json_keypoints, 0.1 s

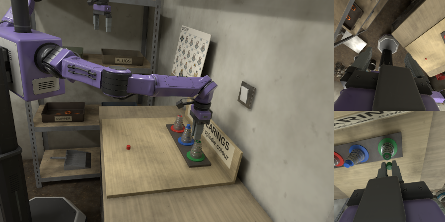R 385 -705 998, 0 1 -100, -59 -81 -1, 17. L 492 50 1316, 0 0 -100, 0 -100 0, 94. Base. Camera -412 -1122 1481, 74 54 -40, 62 -78 11
{"right": {"points": [385.3, -706.2, 1118.4, 395.9, -689.8, 998.5, 374.3, -719.7, 998.2]}, "left": {"points": [492.0, 49.5, 1436.3, 492.1, -7.5, 1316.3, 492.2, 106.5, 1316.4]}, "base": [0.0, 0.0, 0.000]}

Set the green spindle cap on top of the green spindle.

{"right": {"points": [400.9, -711.5, 1116.7, 409.0, -700.4, 996.7, 392.6, -723.2, 996.7]}, "left": {"points": [491.9, 50.5, 1436.5, 492.0, -6.5, 1316.5, 492.0, 107.5, 1316.4]}}
